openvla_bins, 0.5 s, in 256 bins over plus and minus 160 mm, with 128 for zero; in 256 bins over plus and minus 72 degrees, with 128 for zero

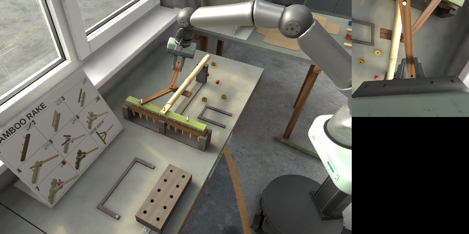R 6 -210 1159, -17 66 73, -97 -23 -1, 18. Camera 878, 0 -69 -72

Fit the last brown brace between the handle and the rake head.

158 198 88 128 122 119 0
